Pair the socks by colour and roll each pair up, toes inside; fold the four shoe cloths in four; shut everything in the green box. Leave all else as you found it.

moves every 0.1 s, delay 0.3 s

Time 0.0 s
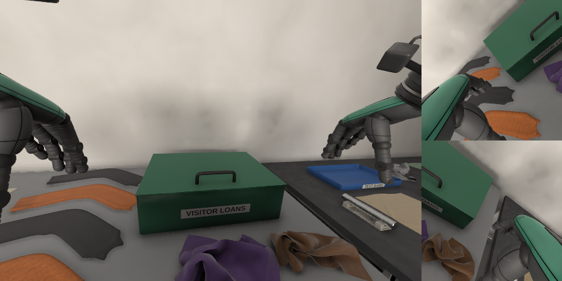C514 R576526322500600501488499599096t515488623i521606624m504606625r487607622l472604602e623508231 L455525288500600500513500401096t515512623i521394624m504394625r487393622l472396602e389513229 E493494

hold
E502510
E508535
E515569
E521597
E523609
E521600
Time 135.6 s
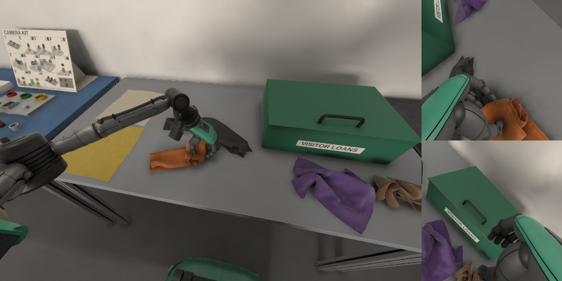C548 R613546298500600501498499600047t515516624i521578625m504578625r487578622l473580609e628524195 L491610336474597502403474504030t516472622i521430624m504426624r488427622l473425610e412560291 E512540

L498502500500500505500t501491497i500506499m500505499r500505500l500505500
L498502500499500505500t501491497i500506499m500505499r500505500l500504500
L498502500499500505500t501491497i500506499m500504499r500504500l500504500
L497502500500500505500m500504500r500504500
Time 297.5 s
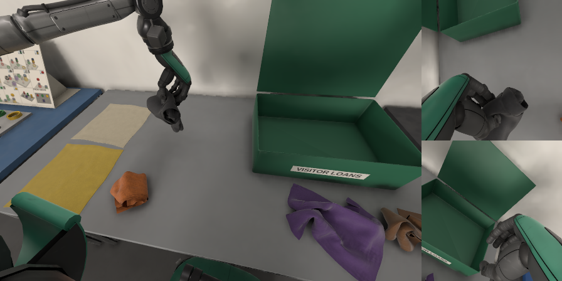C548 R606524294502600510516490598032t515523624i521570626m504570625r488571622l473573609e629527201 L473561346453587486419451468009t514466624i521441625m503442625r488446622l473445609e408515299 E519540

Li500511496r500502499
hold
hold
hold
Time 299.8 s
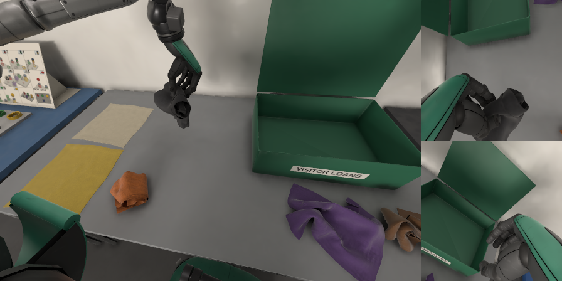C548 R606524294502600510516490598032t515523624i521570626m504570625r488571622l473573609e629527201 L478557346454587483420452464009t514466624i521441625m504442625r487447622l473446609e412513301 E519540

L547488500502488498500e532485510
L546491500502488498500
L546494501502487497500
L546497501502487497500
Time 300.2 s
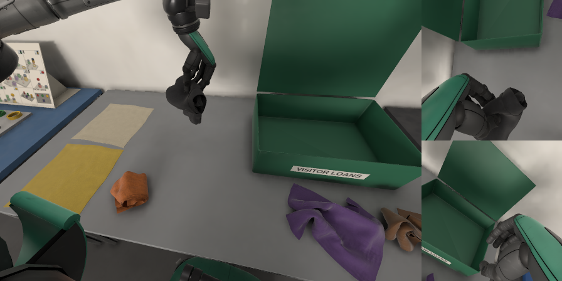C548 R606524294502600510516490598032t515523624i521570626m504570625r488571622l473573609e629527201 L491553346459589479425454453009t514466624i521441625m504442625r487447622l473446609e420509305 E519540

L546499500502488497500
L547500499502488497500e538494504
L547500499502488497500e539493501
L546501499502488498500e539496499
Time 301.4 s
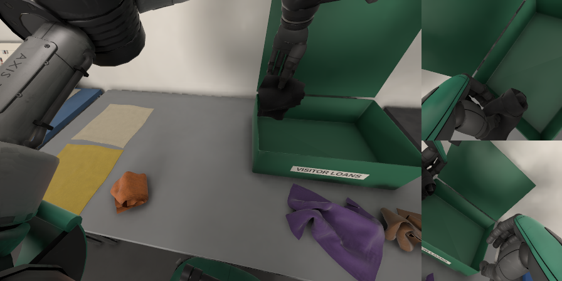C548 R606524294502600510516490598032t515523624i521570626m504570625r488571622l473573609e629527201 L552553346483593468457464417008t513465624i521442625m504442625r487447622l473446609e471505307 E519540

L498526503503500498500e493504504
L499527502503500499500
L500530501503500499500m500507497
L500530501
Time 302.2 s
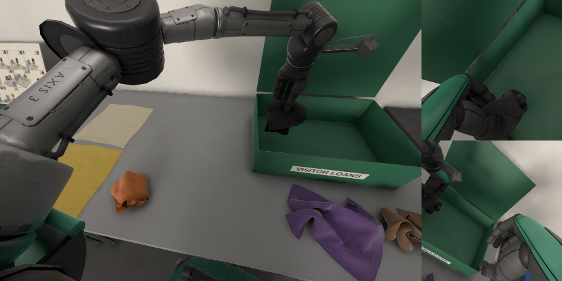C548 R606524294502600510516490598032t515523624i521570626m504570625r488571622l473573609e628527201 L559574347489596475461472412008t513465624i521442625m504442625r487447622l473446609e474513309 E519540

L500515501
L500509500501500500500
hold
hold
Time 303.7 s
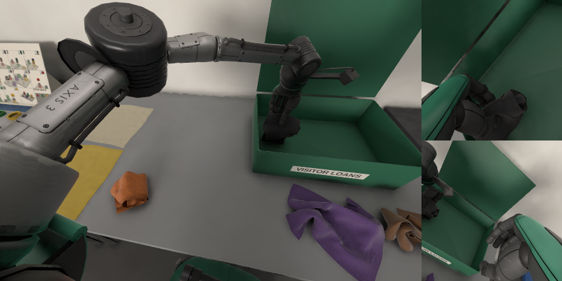C548 R606524294502600510516490598032t515523624i521570626m504570625r488571622l473573609e629527201 L559586348490597477461475411008t513465624i521442625m504442625r487447622l473446609e474518310 E519540

L502510514
L503510516
L503510517
L503511518
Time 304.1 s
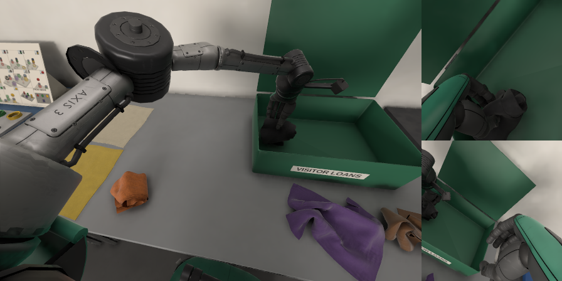C548 R606524294502600510516490598032t515523624i521570626m504570625r488571622l473573609e629527201 L559594351490597477461475411008t513465624i521442625m504442625r487447622l473446609e476522310 E519540

L504512518501500500500
L504513517e515521492
L503513516e516523491
L503513515e518522487
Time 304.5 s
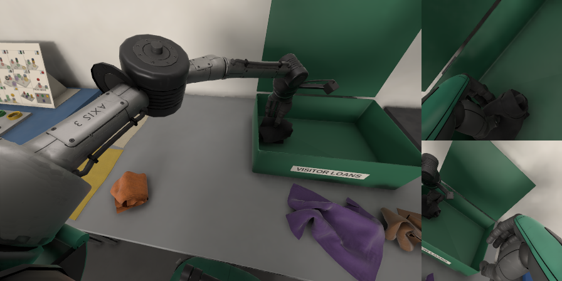C548 R606524294502600510516490598032t515523624i521570626m504570625r488571622l473573609e629527201 L561599359490597477461475411008t513465624i521442625m504442625r487447622l473446609e482529308 E519540

L503512512e521519485
L502510510501500500500e524515482
L501508508e528511476
L499508503e528509475
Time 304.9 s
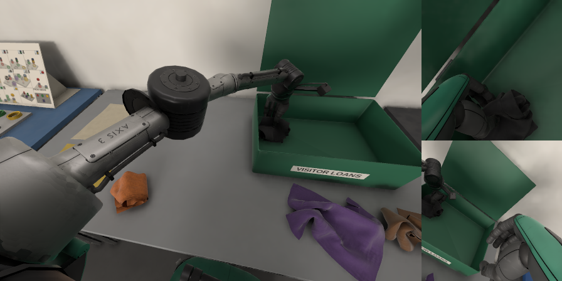C548 R606524294502600510516490598032t515523624i521570626m504570625r488571622l473573609e629527201 L562604364490597477461474411008t513465624i521442625m504442625r487447622l473446609e488536304 E519540

L499506500e517505483
Le507501493
Lt504480493
L499501501
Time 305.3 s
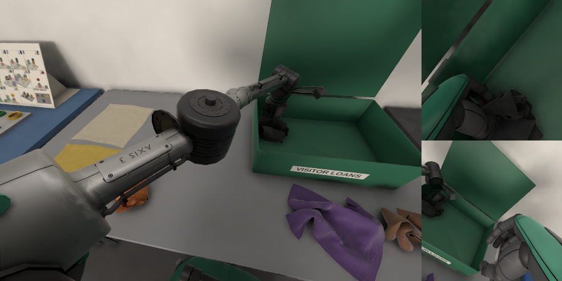C548 R606524294502600510516490598032t515523624i521570626m504570625r488571622l473573609e629528201 L562609367490597477461475411008t513465624i521441625m504442625r487447622l473446609e499542295 E519540

hold
Ll500501500
hold
hold
hold
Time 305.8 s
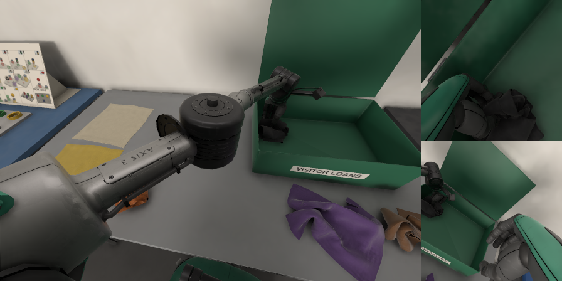C548 R606524294502600510516490598032t515523624i521570626m504570625r488571622l473573609e629527201 L562609367490597477461475411008t513465624i521441625m504442625r487447622l473446610e501542293 E519540

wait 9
L501499501501500500500e485500514
L501499500501500499500t504485495i500508497m500504498r500499500l500497500e472498525
L499498500502500499500t503497499i500500499m500498499r500493500l499492500e473497523
L499498499502500499500t502502501i500498500m500497500r500492500l499492500e482497514
L500496499t502508501i500493500m500492500r501492499l500489500e487498509
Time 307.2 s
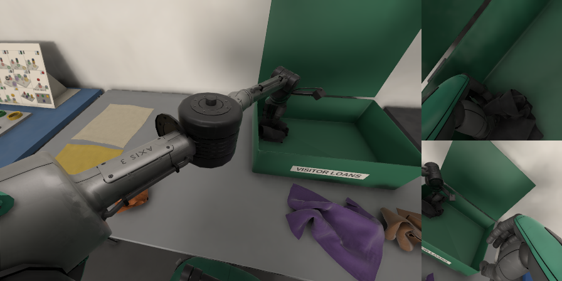C548 R606524294502600510516490598032t515523624i521570626m504570625r488571622l473573609e628527201 L562609367490597478461475411008t513465624i521441625m504442625r487447622l473447609e499542296 E519540

L500495499501500499500t501505500i500497500m501496500l501495500
L500494500502500499500t501509500i500492500m501492500r500492500l501492500
L500491500502500499500t501504500i500499500m500499500r500497500l500497500
L500490499501500499500t500507500i500495500m500495500r500493500l500493500
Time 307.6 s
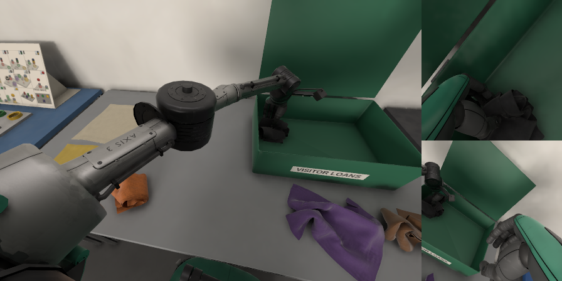C548 R606524294502600510516490598032t515523624i521570626m504570625r488571622l473573609e629527201 L562607367491598480461478411016t514468625i521437625m504438626r487439622l472437610e491541302 E519540

L499488498501500499500t500501500i500499500m500499500r500497500l500497500
L499484497501500499500t500505500i500493500m500493500r500493500l500493500
L499479498t500501500i500498500m500498500r500498500l500498500
L500473497t500505500i500495500m500495500r500495500l500495500
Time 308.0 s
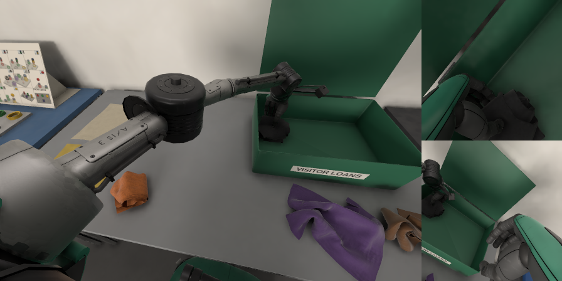C548 R606524294502600510516490598032t515523624i521570626m504570625r488571622l473573609e629527201 L562604367492598483461481410028t515476624i521432625m504432626r488433621l473431610e487539305 E519540

L499471496t500503500
L499472496500502500500
L497475497500503501500
L495475497499504501500t500501500i500499500m500499500r500499500l500499500
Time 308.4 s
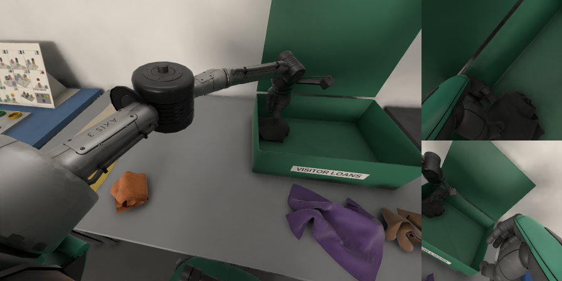C548 R606524294502600510516490598032t515523624i521570626m504570625r488571622l473573609e629527201 L562595366493598484461483410037t515479624i521427625m504427626r488427622l473425610e482534308 E519540

L494475496499504500500
L495484497
hold
hold
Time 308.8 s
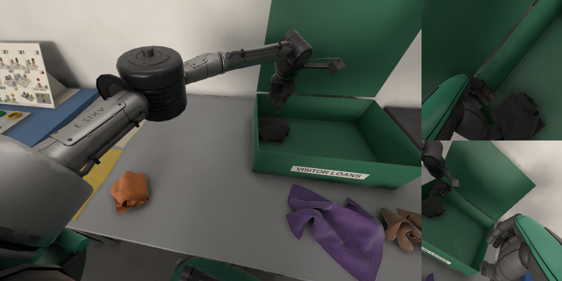C548 R606524294502600510516490598032t515523624i521570626m504570625r488571622l473573609e629527201 L560582364492598484456482412042t515482624i521424626m504424626r488424622l473422610e477528310 E519540

hold
hold
hold
hold
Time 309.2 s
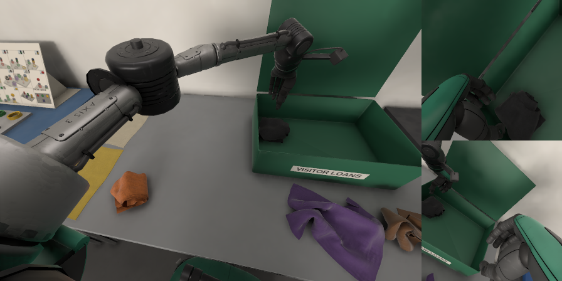C548 R606524294502600510516490598032t515523624i521570626m504570625r488571622l473573609e629527201 L560579364492598484455482412043t515482624i521424626m504424626r488424622l472422610e477527310 E519540

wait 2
L492489496500502501500t500501500l500499500
L484478491499505501500i500499500m500499500r500499500
L477474488499506501500
L473477486498506501500t500501500i500499500r500499500l500499500
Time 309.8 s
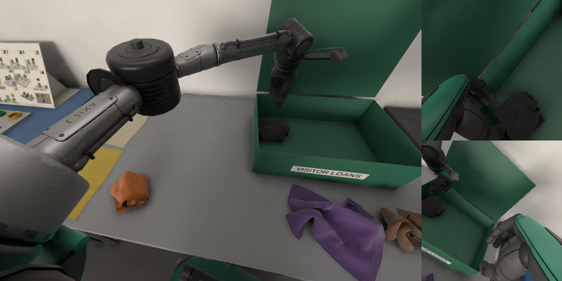C548 R606524294502600510516490598032t515523624i521570626m504570625r488571622l473573609e629527201 L559579363492598484455482413043t515482624i521424626m504424626r488424622l472422610e477528310 E519540

L470480484498506501500t500501500r500499500
L467483482498506501500t500502500i500499500m500499500r500499500l500499500
L464487481498506502500r500499500e457492501
L462490480498507502500i500499500m500498500r500499500l500498499
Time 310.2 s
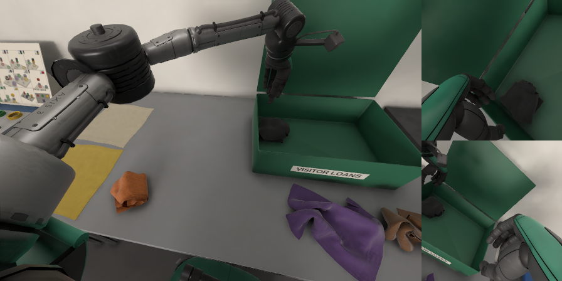C548 R606524294502600510516490598032t515523624i521570626m504570625r488571622l473573609e629527201 L548568357489598484447480418045t515483624i521423626m504423626r488423622l472421610e461523314 E519540

L459492479498508502500r500499500
L458494478498508501500t500501500i500498500r500498500
L457496478498507501500r500499500l500499500
L457499477497507502500t500502500m500499500r500499500
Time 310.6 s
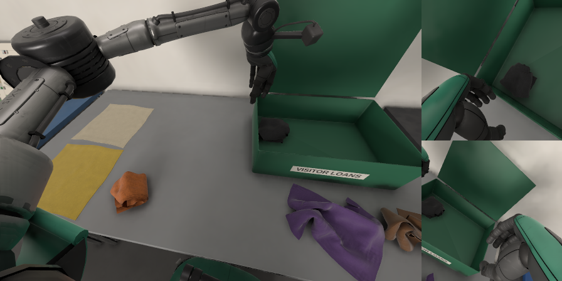C548 R606524294502600510516490598032t515523624i521570626m504570625r488571622l473573609e629527201 L531563349485598484439478424048t515484624i521422626m504421626r488422621l472419609e442520314 E519540

L457501477497508502500r500499500
L456502477498508501500i500499500l500499500e459503483
L456503478498508501500r500499500e457503479
L456505477498508502500t500501500i500499500m500499500r500499500l500499500e460505477
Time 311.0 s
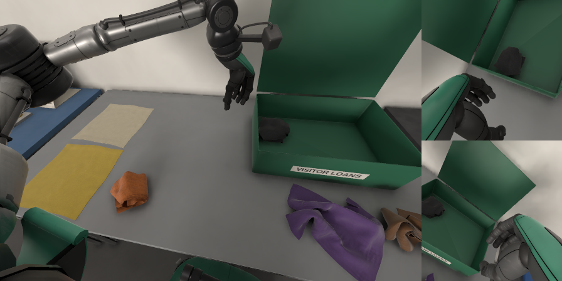C548 R606524294502600510516490598032t515523624i521570626m504570625r488571622l473573609e629527201 L515562340482597484432476430050t515486624i521421625m504421626r488420621l472418609e428522311 E519540

L457507477498508502500r500499500e461506474
L457508478498507502500t500501500i500499500m500498500r500498500l500499500
L458510478497507501500t500501500r500499500
L459511479498508501500t500502500i500498500r500499500l500499500
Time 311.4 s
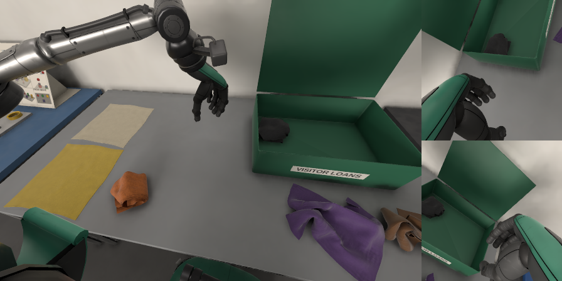C548 R606524294502600510516490598032t515523624i521570626m504570625r488571622l473573609e629527201 L496564331478597486425474439052t515487624i521420625m504420626r488419621l472417609e410524302 E519540

L460512479498508501500r500499500
L462513479498507502500m500499500l500499500
L464515480498506502500r500499500
L466516481498506501500t500501500i500499500r500499500l500499500
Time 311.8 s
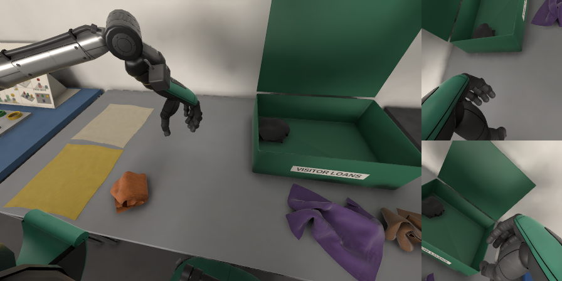C548 R606524294502600510516490598032t515523624i521570626m504570625r488571622l473573609e629527201 L478568321475596487419472448055t515488624i521418625m504418626r488418621l472416609e394527288 E519540

L468517482499507501500m500499500
L470518484499506501500r500499500l501499500
L474520485499506501500
L477521486499505501500t500501500i500499500m500499500r500499500l500499500
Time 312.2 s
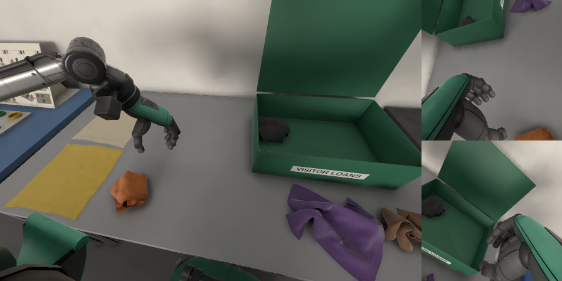C548 R606524294502600510516490598032t515523624i521570626m504570625r488571622l473573609e629527201 L461576312472595487415469458057t515489624i521417625m504417626r487417621l472415609e382530267 E519540

L481521487499505501500
L484521489499505501500r500499500e496503479
L488521491499504501500
L492519493499503501500
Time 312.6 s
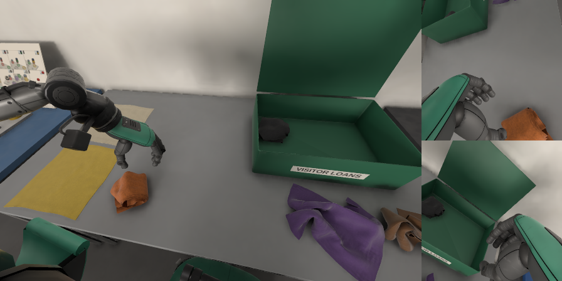C548 R606524294502600510516490598032t515523624i521570626m504570625r488571622l473573609e629527201 L452584307470595488412468465058t515490624i522417625m504417626r487416621l472414609e379530256 E519540

L496511496500502501500
L499504498
L500500500
hold
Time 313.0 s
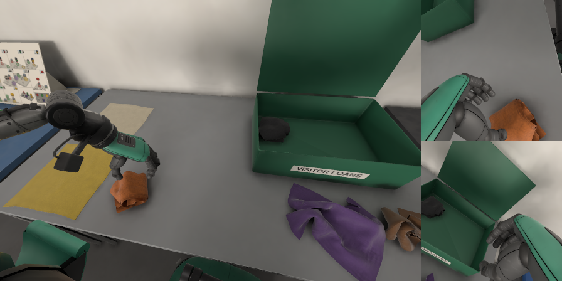C548 R606524293502600510516490598032t515523624i521570626m504570625r488571622l473573609e629527201 L447592303468594489411466470059t515490624i522416625m504416626r487415621l472414609e378530249 E519540

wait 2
L499511500500500499500
L498522501
L497527501501500498500
L498526501i499500500r500501500l500501500
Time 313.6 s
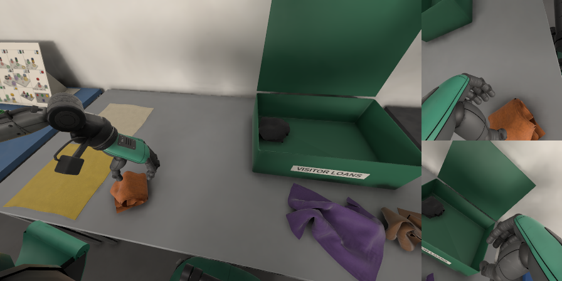C548 R606524293502600510516490598032t515523624i521570626m504570625r488571622l473573609e629527201 L447593303468594489411466470059t515490624i522416625m504416626r487415621l472414609e378530249 E519540

L499521500
L500516499500500499500t501499500m500501500r500502500l500502500
L499513499501500498500t501494500i500503500m500502500r500506500l500505500
L499512499t500498500i500502500r500502500l500503500
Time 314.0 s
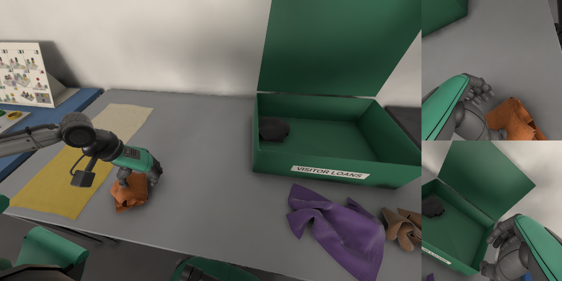C548 R606524293502600510516490598032t515523624i521570626m504570625r488571622l473573609e629527201 L446604303470595490410468470059t515490624i521416625m504416626r487416621l472414609e378529249 E519540

L499508500t500498500r500505500l500504500
L498504500t500492499i500504499m500503499r500504500l500503500
L497501499t500496500i500505500m500505500r500503500
L496501498500500499500t500496500i500505500m500505500r500504500l500504500
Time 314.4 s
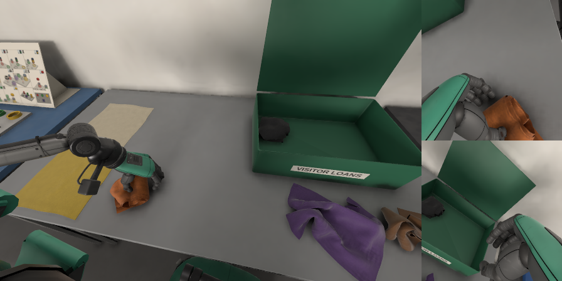C548 R606524293502600510516490598032t515523624i521570626m504570625r488571622l473573609e629527201 L446609303472595491409470470054t515487625i521418625m504418626r487420621l472418609e378529250 E519540

L497501499t500496500i500504500m500505500
L497502499i500505500m500505500r500505500l500505500
L497502499t500496500i500505500m500505500r500504500l500504500e499504495
L497502499t500496500i500504500m500505500r500505500l500506500e499503495
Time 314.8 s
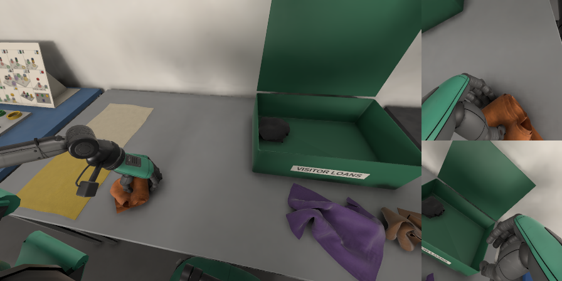C548 R606524293502600510516490598032t515523624i521570626m504570625r488571622l473573609e629527201 L445610303472596491409471470045t515484624i521423625m504423625r487424622l472423609e378529249 E519540

L497501499500500501500t500496500i500504500m500505500r500504500
L497502499499500504500t500494500i500504500m500505500r500505500l501505500
L497501500498500506500t500496500i500504500m500505500r500505500
L498502500497500507500t500494500i500504500m500505500r500505500l500505500
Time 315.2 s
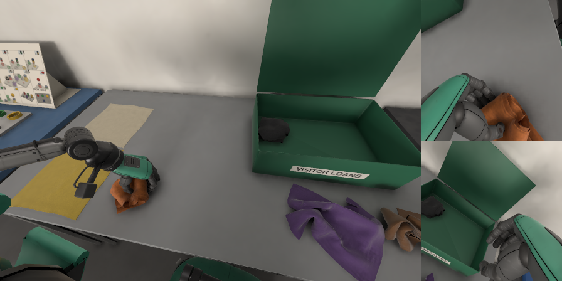C548 R606524294502600510516490598032t515523624i521570626m504570625r488571622l473573609e629527201 L444611303472596491409471470036t515480624i521429625m504429625r487430622l472429609e378530248 E519540

L498502500497500508500t500496500i500504500m500505500r500504500
L498502499497500509500t500494500i500504500m500505500r500505500l500505500
L498502499496500512500i500505500m500505500
L499502500496500513500t500494500i500505500
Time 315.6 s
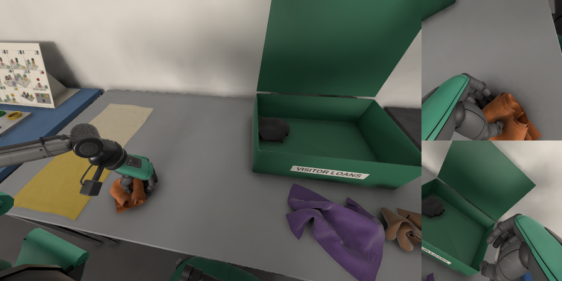C548 R606524293502600510516490598032t515523624i521570626m504570625r488571622l473573609e629527201 L443611302464592488412462471026t515475624i521433625m504435625r487436621l472434609e378530251 E519540

L499501501497500509500t500493500i500505500l500501500
Lt500493500
Lt501491498i500504499m500503499r500505500l500505500
Lt501483495i500509497m500507498r500507500l500507500
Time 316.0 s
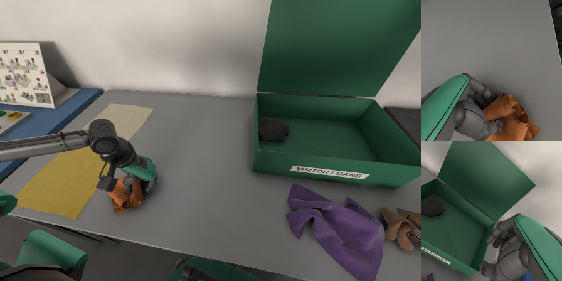C548 R606524293502600510516490598032t515523624i521570626m504570625r488571622l473573609e629527201 L442611302449584483420446474020t515473625i521438626m504439626r487440621l473438609e380531261 E519540

Lt502476492i500512496m500509497r500507500
Li500511496
hold
Ll500501500
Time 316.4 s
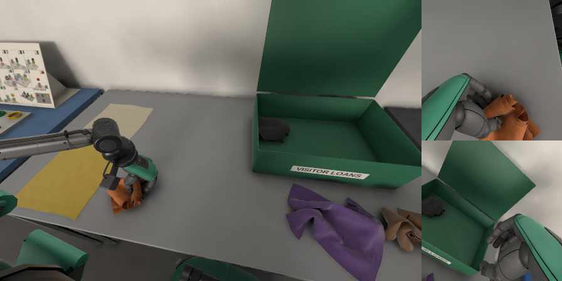C548 R606524294502600510516490598032t515523624i521570626m504570625r488571622l473573609e629527201 L442611302448584482421445474011t515468625i521442625m504443625r487445622l472444609e380532263 E519540

hold
Lt502479493i499510497
hold
Lr500502500l500501500
Lt502478492m501506498
Li500511496
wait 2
Lm500507497
hold
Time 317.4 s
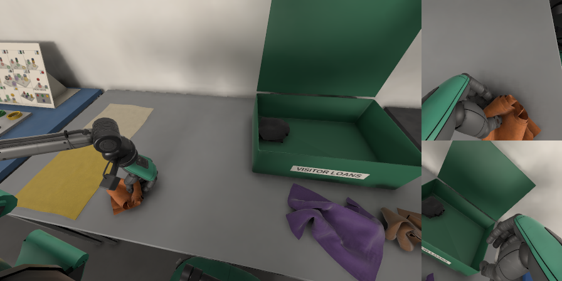C548 R606524293502600510516490598032t515523624i521570626m504570625r488571622l473573609e629527201 L442611302448584483421445474010t516468625i522443625m505443625r487447622l472447609e380532263 E519540

Lr500502499
Ll500501500
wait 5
Lt502477492
hold
L500499500
L498489499
L496479499
L495474499
L496472500
L500465502500502499500
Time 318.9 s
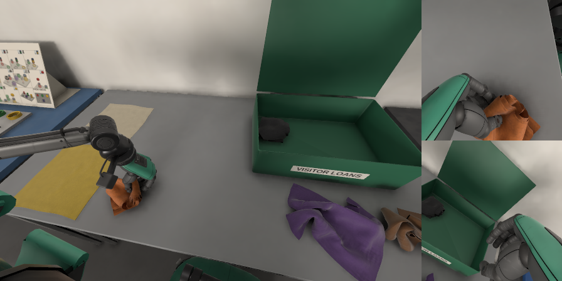C548 R606524293502600510516490598032t515523624i521570626m504570625r488571622l473573609e629527201 L441608302448584483421445474009t516468625i522443625m504444625r487448622l472448609e380531261 E519540

L505458504500504498500
L510455505500504498500
L514456506500504499500
L518458508499505499500
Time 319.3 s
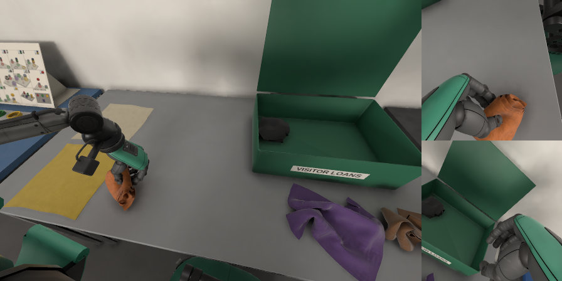C548 R606524293502600510516490598032t515523624i521570626m504570625r488571622l473573609e629527201 L440594302449584484419446475009t516468625i522443625m504444625r487448622l472448609e379530257 E519540

L523461510499505499500
L527465511500504499500
L531469512500504499500
L534473512500505498500e521492541
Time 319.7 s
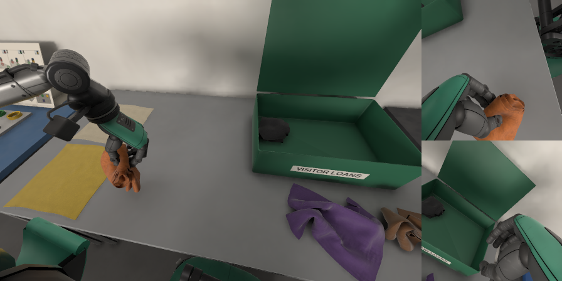C548 R606524293502600510516490598032t515523624i521570626m504570625r488571622l473573609e629527201 L447575305450586488416448481009t516468625i522442625m504444625r487448622l472448609e380530262 E519540

L533478511500504498500e522489536
L520487506500502499500
L507496502500501500500
hold
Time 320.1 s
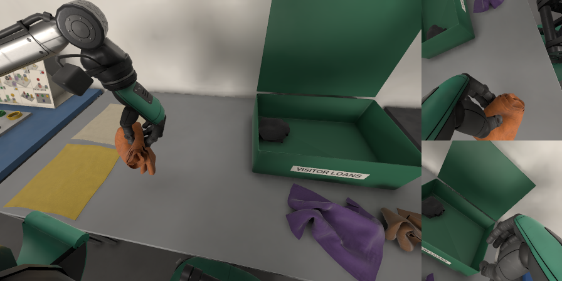C548 R606524294502600510516490598032t515523624i521570626m504570625r488571622l473573609e629527201 L462562311451587492414451487009t517467625i522442625m504444625r487448622l472448609e390526282 E519540

hold
hold
hold
L500500500
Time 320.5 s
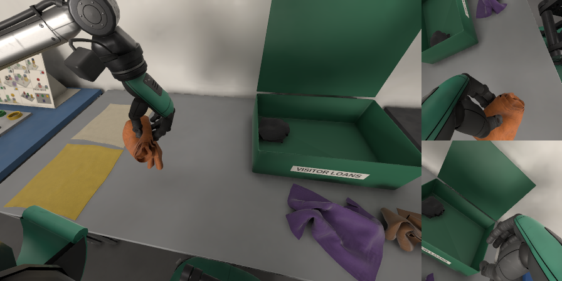C548 R606524294502600510516490598032t515523624i521570626m504570625r488571622l473573609e629527201 L464561311451587492414451488009t517467625i522442625m504444625r487448622l472448609e391526284 E519540

hold
hold
hold
L500500500
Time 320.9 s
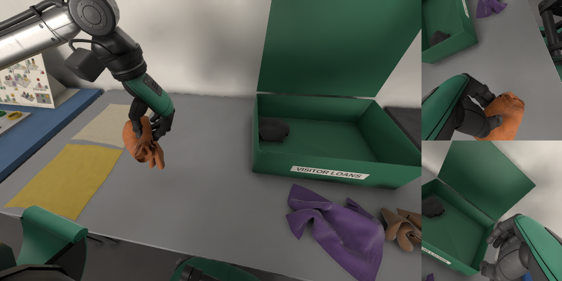C548 R606524294502600510516490598032t515523624i521570626m504570625r488571622l473573609e629527201 L464561311451587492414451488009t517467625i522442625m504444625r487448622l472448609e391526284 E519540

hold
hold
hold
hold
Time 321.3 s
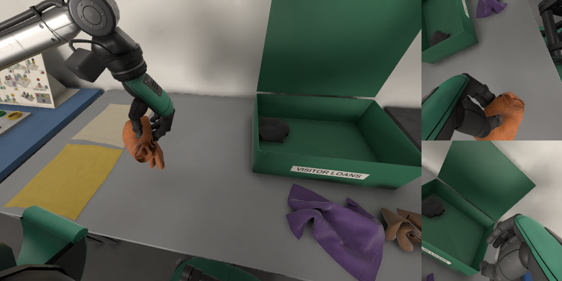C548 R606524294502600510516490598032t515523624i521570626m504570625r488571622l473573609e629527201 L464561311451587492414451488009t517467625i522442625m504444625r487448622l472448609e391526284 E519540

hold
hold
hold
hold
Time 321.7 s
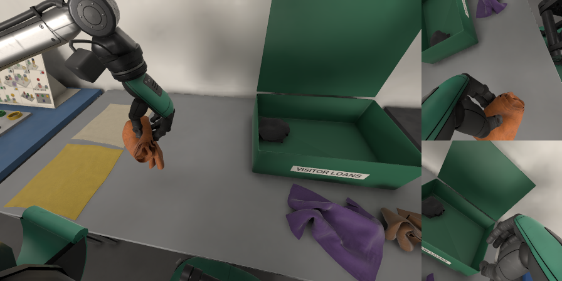C548 R606524294502600510516490598032t515523624i521570626m504570625r488571622l473573609e629527201 L464561311451587492414451488009t517467625i522442625m504444625r487448622l472448609e391526284 E519540

hold
hold
hold
hold
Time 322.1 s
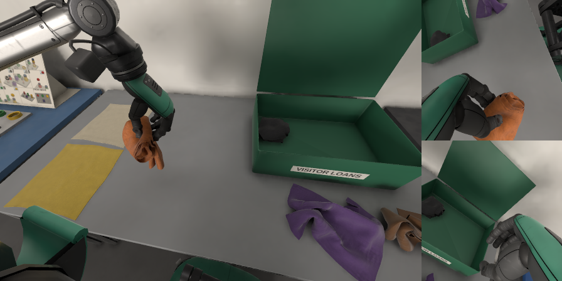C548 R606524294502600510516490598032t515523624i521570626m504570625r488571622l473573609e629527201 L464561311451587492414451488009t517467625i522442625m504444625r487448622l472448609e391526284 E519540

hold
hold
hold
L517493505500502499500
